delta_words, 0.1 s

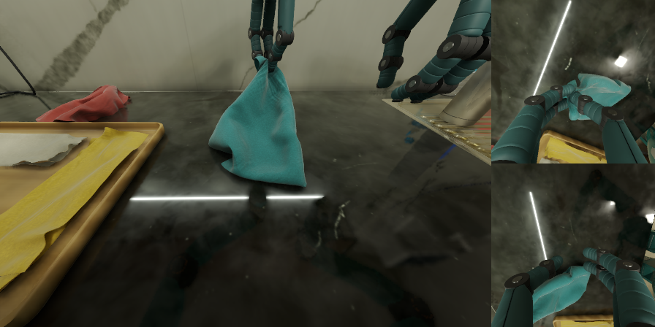R 192 61 219, -4 100 1, -2 1 -100, 30, tips 0 -24 145, 12 23 146, -12 23 146. L 44 62 343, 1 100 1, 41 0 -91, 0, tips 0 4 145, 12 -6 148, -12 -11 146. Base. Head 0 42. Camera 1052, 0 67 74, 100 0 0

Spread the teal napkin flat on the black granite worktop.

R left 1 away 1 cw 1 tipleft 1 open 1t500500500i500500500m500500500 L left 5 up 35 near 6 ccw 6t500480488i500520489m500515494
